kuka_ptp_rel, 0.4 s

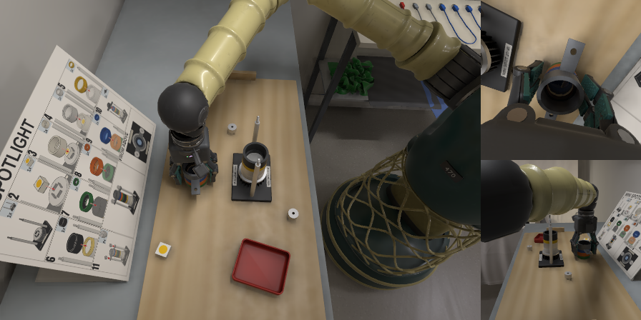R joints 118 40 62 87 -68 -83 -32, 834 -249 47, 0 1 -100, 95 -30 0, 70. Torso joints 413. Camera 895 86 655, -25 -46 -85, -91 41 5

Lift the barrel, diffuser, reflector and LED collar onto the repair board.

PTP_REL {A1 3.67, A2 -0.80, A3 2.52, A4 -2.89, A5 2.65, A6 -5.93, A7 -2.89}
SET_torso({t1 1.0})
